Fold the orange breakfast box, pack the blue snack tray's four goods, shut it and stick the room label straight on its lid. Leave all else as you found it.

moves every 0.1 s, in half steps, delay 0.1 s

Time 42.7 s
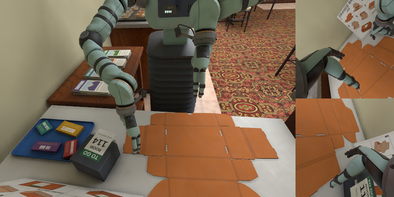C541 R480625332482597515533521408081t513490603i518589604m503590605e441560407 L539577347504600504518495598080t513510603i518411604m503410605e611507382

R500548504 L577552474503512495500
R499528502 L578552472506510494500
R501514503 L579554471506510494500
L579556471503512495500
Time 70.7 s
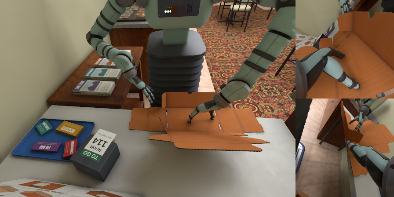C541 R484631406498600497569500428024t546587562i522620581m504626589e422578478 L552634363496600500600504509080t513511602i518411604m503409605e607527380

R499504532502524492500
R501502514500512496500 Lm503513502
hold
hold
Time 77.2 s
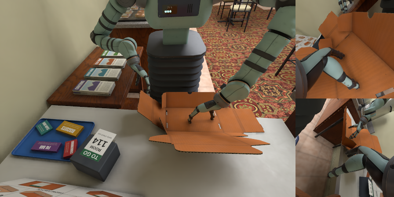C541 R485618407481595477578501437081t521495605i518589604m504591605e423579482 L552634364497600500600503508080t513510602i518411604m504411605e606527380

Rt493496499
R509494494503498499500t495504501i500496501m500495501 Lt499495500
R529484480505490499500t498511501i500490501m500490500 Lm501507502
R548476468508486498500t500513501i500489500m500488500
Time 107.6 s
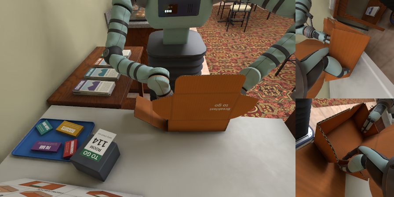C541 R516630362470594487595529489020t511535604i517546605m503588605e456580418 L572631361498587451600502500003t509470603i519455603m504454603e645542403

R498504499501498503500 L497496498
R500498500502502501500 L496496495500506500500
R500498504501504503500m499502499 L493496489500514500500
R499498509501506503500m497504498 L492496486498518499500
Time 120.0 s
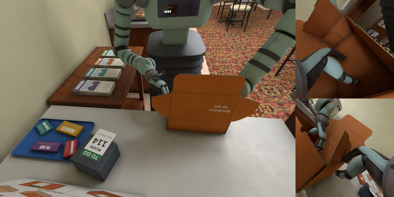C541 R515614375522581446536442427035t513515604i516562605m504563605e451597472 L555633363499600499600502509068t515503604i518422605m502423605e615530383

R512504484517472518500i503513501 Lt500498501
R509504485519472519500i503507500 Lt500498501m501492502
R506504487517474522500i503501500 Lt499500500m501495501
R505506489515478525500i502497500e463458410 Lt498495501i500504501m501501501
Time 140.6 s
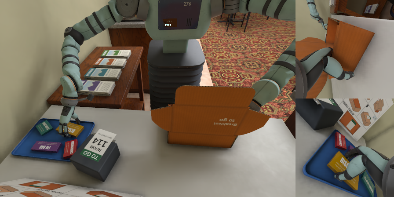C541 R412633355498600500465499406050t513508604i518570605m503571605e406564446 L572629339494587451600501491035t513484605i518436605m504436605e637539390

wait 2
R502490501
R502458501
R500424500
R501410503
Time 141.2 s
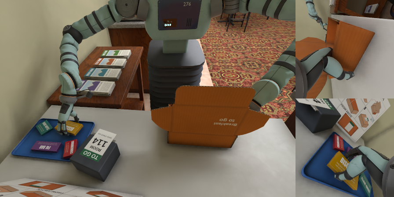C541 R412625355498600500465499406050t513508604i518570605m503571605e404559446 L572629339494587451600501491035t513484605i518436605m504436605e637539390

R508408502
R528414503
R553428504500498500500
R580458504502494501500
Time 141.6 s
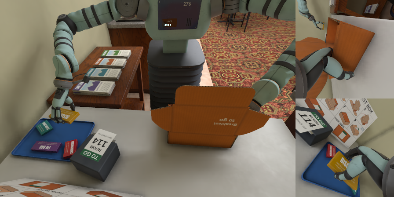C541 R418607355498600499466498406050t513508604i518570605m503571605e402549447 L572628339494587451600501491035t513484605i518436605m504436605e637539390

R599482506502490501500
R606492506500490500500
R606496506500490500500
R607496509501490498500
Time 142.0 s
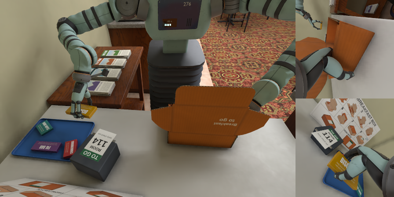C541 R440606356497600499472499404050t513508604i518570605m503571605e404555440 L572629339494587451600501491035t513484605i518436605m504436605e637539390

R605496508501492498500
R605496508500492500500
R605496508500492500500
R605496508501492498500
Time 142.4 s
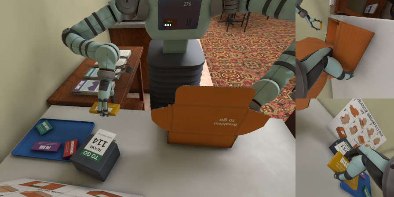C541 R463605358497600499478499402050t513508604i518570605m503571605e412564429 L572629339494587451600501491035t513484605i518436605m504436605e637539390

R605496508501490498500
R604496507500490500500e558530439
R605496505498490499500e562528440
R606496503498490499500e570528442
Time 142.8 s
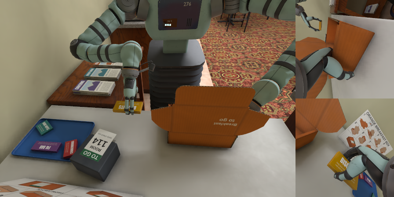C541 R486605359498600499485499401050t513508604i518570605m503571605e424571416 L572629339494587451600501491035t513484605i518436605m504436605e638539390

R605498501500492500500e579524443
R604498495
R603496492
R603496488
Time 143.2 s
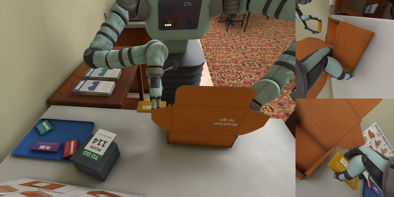C541 R509606357497600499489499401050t513508604i518570605m503571605e443576404 L572629339494587451600501491035t513484605i518436605m504436605e638539390

R603496485
R600496481
R600496479
R599502480
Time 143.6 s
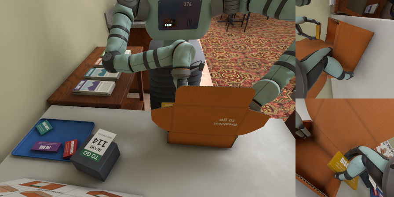C541 R532606353497600500489499401050t513508604i518570605m503571605e465576397 L572629339494587451600501491035t513484605i518436605m504436605e638539390

R592514483499498497500e585484484
R567546487e561492495
R538576491e537510508
R514592497e519520514
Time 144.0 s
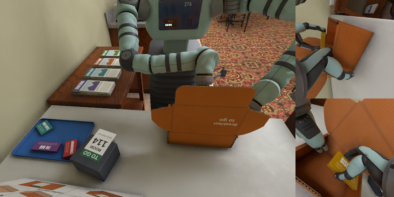C541 R548616349497600500489500401050t513508604i518570605m503571605e480575396 L572629339494587451600501491035t513484605i518436605m504436605e638538390

R500592500e508524514
R495572501e504520512
R495548501e504514509
R496520502e502504504
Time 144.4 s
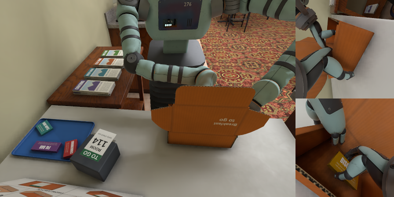C541 R549632349498600500489499401050t513508604i518570605m503571605e482579399 L572629339494587451600501491035t513484605i518436605m504436605e638539390

R496504502
hold
hold
hold
hold
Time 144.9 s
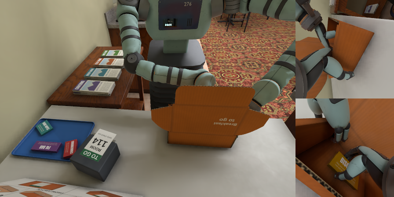C541 R549633349498600500489499401050t513508604i518570605m503571605e482579399 L572629339494587451600501491035t513484605i518436605m504436605e638539390

R496496502
hold
R496498502
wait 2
Rt501512499i499492500m500496500
Rt500504500i500498500m500499500
R499496502t500499500i500501500m500501500
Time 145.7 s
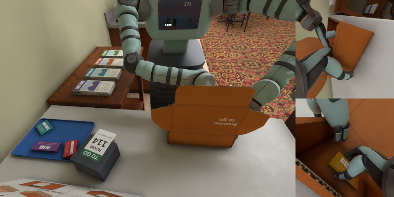C541 R548633349498600500489499401052t513507604i518571605m503572605e481580399 L572629339494587451600501491035t513484605i518436605m504436605e638539390

Rt500498500i500501500m500501500
Rt500498500i500502500m500502500
Rt500498500i500502500m500503500
R498496503t500495500i500505500m500505500
Rt500496500i500504500m500503500
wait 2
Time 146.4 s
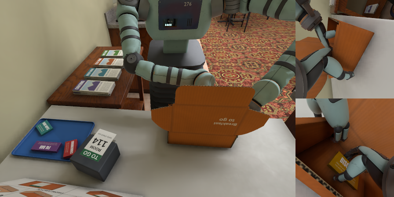C541 R548633349498600499489499401062t513502604i518577605m503576605e481580399 L572629339494587451600501491035t513484605i518436605m504436605e638539390

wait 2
R499486502
R499446502
R496410502
R491396504e489472479
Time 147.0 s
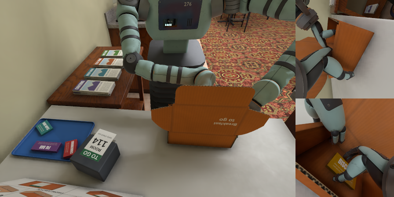C541 R548625349498600499489499401063t513502604i518577605m503576605e480578397 L572629339494587451600501491035t513484605i518436605m504436605e638539390

R480400506
R450424514
R420454519
R402478522
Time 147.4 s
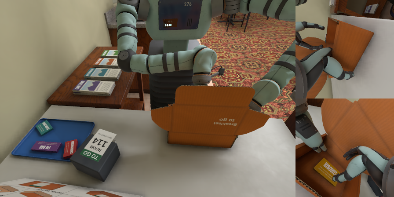C541 R541607351499600499490499401063t513502604i518577605m503576605e470576396 L572629339494587451600502491035t513484605i518436605m504436605e638539390

R396492526e408506521
R396496526501502503500e405500526
R396498521
R394500517
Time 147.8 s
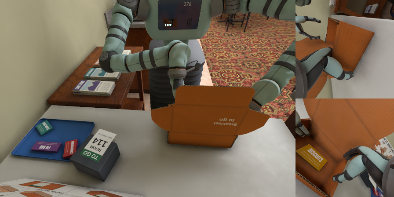C541 R518606356498600499489498401063t513502604i518577605m503576605e449577402 L572629339494587451600501491035t513484605i518436605m504436605e638539390

R392498512
R393498503
R394498497
R396498491
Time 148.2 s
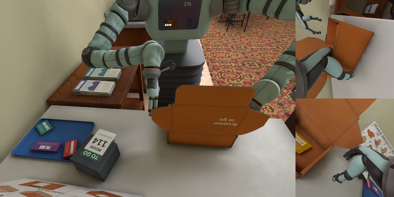C541 R495606357498600499489499401063t513502604i518577605m503576605e429573413 L572629339494587451600501491035t513484605i518436605m504436605e638539390

R396498486
R397496482
R398496480e447458545
R399496478
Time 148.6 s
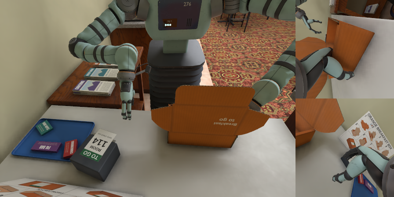C541 R472606353498600499489499401063t513502604i518577605m503576605e415565424 L572629339494587451600501491035t513484605i518436605m504436605e638539390

R399496478
R398496480
R399498481
R398496480
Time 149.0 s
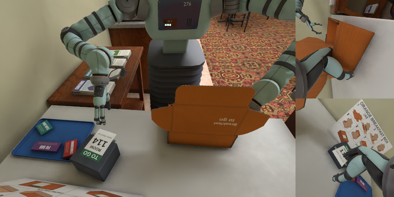C541 R450606348498600500489499401063t513502604i518577605m503576605e408557433 L572629339494587451600501491035t513484605i518436605m504436605e638539390

R398496480
R400496479
R400498479
R399496481
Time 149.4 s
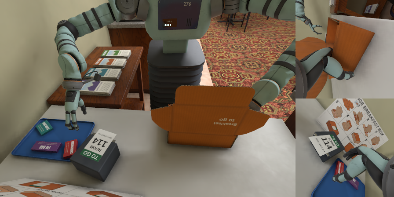C541 R427606343498600500489499401063t513502604i518577605m503576605e405553436 L572629339494587451600501491035t513484605i518436605m504436605e638539390

R399496481
R400496479
R404504481
R414528483
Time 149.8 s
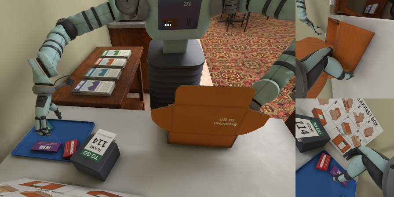C541 R404606338498600499489499401063t513502604i518577605m503576605e406553434 L572628339494587451600501491035t513484605i518436605m504436605e638539390

R433554487
R465578493
R491584499
R503552502
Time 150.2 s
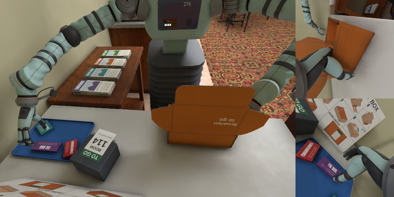C541 R392620335499600499489499401063t513502604i518577605m503576605e411562428 L572629339494587451600501491035t513484605i518436605m504436605e638539390

hold
R505500503
hold
Rt500504500i500497500m500497500
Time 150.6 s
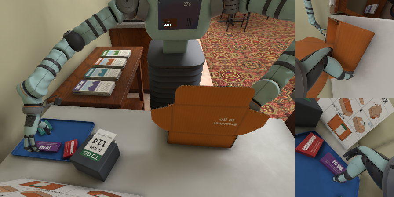C541 R392624336498600499489499401063t513502604i518577605m503576605e412563428 L572628339494587451600501491035t513484605i518436605m504436605e638539390

R504504500t500505500i500495500m500495500
R504510500t500505500i500495500m500495500
R504516500t500505500i500495500m500495500
R505520503i500498500m500499500
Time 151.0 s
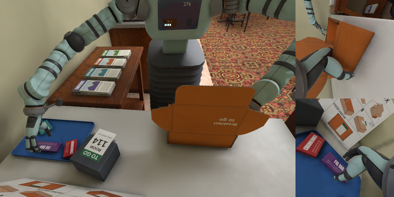C541 R392626335498600499489499401053t513506604i518572605m503572605e413565427 L572629339494587451600501491035t513484605i518436605m504436605e638539390

R504526505t500509500i500495500m500497500
R502528504t500501500i500499500m500499500
R502516504t500507500i500495500m500496500
Rt500497500i500501500m501500500
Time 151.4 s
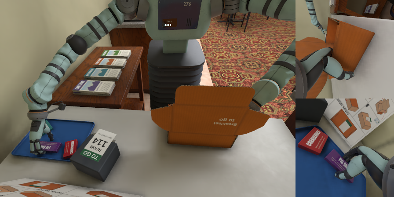C541 R393633335498600499489499401045t513511605i518568605m503569605e415568426 L572628339494587451600501491035t513484605i518436605m504436605e638539390

Rm500501500
Rt500496500m500501500
Rt500502500i500496500m500496500
Rt500504500i500494500m500490500
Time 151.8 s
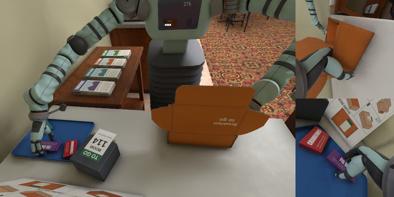C541 R393633335498600499489499401045t513511604i518569605m504569605e415568426 L572629339494587451600501491035t513484605i518436605m504436605e638539390

Rm500495500
Rt500505500i500495500m500495500
Rt499500500i500497500m500499500
Rt500506499i500497499m500497499
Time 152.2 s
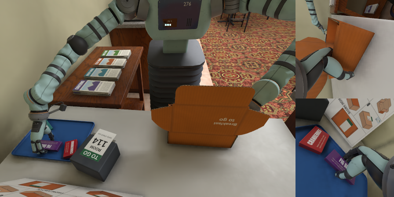C541 R393633336498600499489499401038t513512605i518562605m504562606e415568426 L572629339494587451600501491035t513484605i518436605m504436605e637539390

Rt501513498i500493499m500496499
Rt501518497i499491498m500494498
hold
Rt501518497i499490498m500493498
Ri500490498
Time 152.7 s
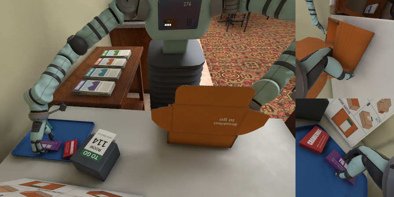C541 R393633336498600499489499401035t513514604i517561605m503561605e415568426 L572628339494587451600501491035t513484605i518436605m504436605e637539390

hold
R501490503
R501458503
R502422501
R503406502
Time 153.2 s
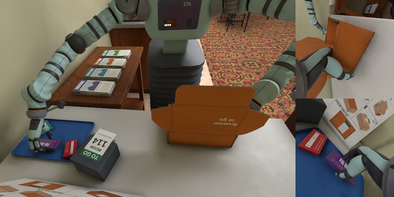C541 R393625335497600499489499401035t513514604i518561605m503561605e412564429 L572629339494587451600501491035t513484605i518436605m504436605e638539390

R509406505
R530416509
R554430514
R579456520
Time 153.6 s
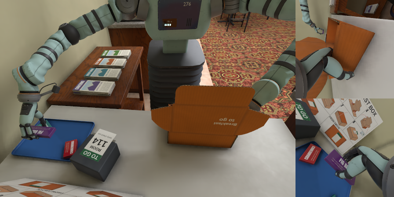C541 R399607337497600499489499401035t513514604i518561605m503561605e406554434 L572628339494587451600501491035t513484605i518436605m504436605e638539390

R596482523
R604494526
R607496525
R607496525
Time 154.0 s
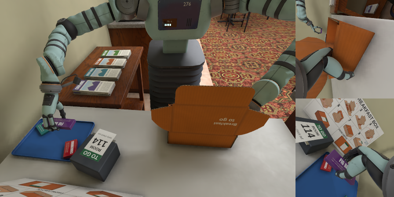C541 R421605342497600499488499401035t513514604i518561605m503561605e405553437 L572629339494587451600501491035t513484605i518436605m504436605e638539390

R606496527
R606496527
R607496525
R605496524e519522469
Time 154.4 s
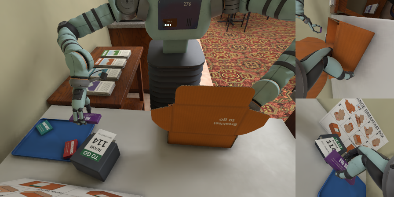C541 R444605348497600499489499401035t513514604i518561605m503561605e407557434 L572628339494587451600501491035t513484605i518436605m504436605e637539390

R604498526e523524462
R604496526
R604496526
R604496526
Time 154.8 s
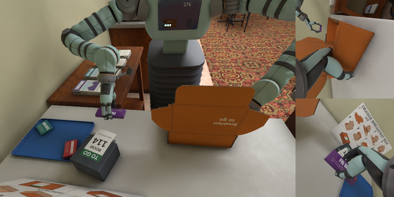C541 R466605353497600499489499401035t513514604i518561605m503561605e413563426 L572629339494587451600501491035t513484605i518436605m504436605e638539390

R604496526
R603496523
R605498519
R605498512
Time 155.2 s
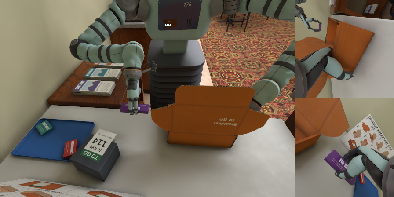C541 R489605357497600499489499401035t513514604i518561605m503561605e426571414 L572629339494587451600501491035t513484605i518436605m504436605e638539390

R605496505
R606496499
R606496492
R603496485
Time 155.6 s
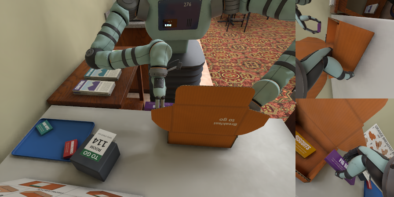C541 R513605357497600500489499401035t513514604i518561605m503561605e446575402 L572629339494587451600501491035t513484605i518436605m504436605e638539390

R602496482
R601498480
R599504480e592486476
R586526482e578490487
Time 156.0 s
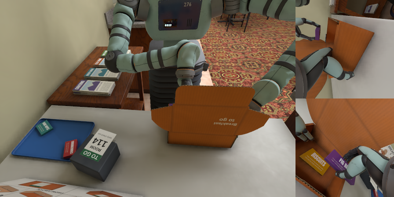C541 R536606352497600500489499401035t513514604i518561605m503561605e468574395 L572629339494587451600501491035t513484605i518436605m504436605e638539390

R565554486e561502500
R534578495e532518510
R507588500e510524515
R496574500e502520513
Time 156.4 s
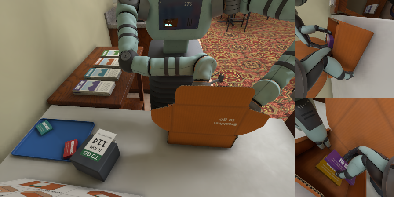C541 R545622350497600500489499401035t513514605i518561605m503561605e478577397 L572629339494587451600501491035t513484605i518436605m504436605e638539390

R495548501
R496522502
hold
hold
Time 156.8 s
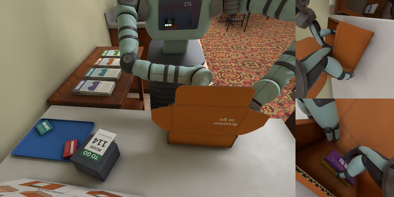C541 R545629350497600499489499401035t513514605i518561605m503561605e478579398 L572629339494587451600501491035t513484605i518436605m504436605e638539390

hold
Rt500512498i500493499m500496499
Rt500504500i500498500m500499500
Rt500499500i500501500m500501500
Rt500499500i500501500m500501500
Rt500498500i500502500m500502500
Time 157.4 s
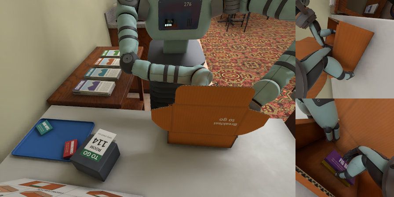C541 R545629350497600499489499401038t513512605i518563605m503563605e478579398 L572629339494587451600501491035t513484605i518436605m504436605e638539390

Rt500498500i500502500m500502500
Rt500494500i500507500m500507500
Rt500490500i500512500m500512500
Rt500492500
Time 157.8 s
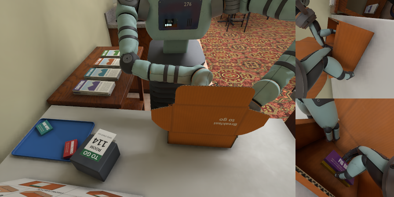C541 R545629350497600499489499401047t513508605i518567605m503568605e478579398 L572629339494587451600501491035t513484605i518436605m504436605e638539390

Rt500496500
hold
hold
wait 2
R499486502
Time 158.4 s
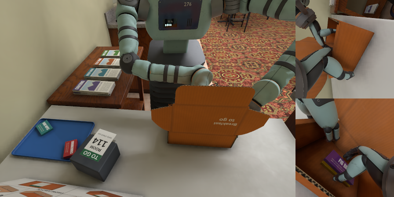C541 R545629350497600499489499401061t512502605i518576605m503576605e478579398 L572629339494587451600501491035t513484605i518436605m504436605e638539390

R499446502
R493408503
R477400507e477474484
R453412511500504500500e461480488
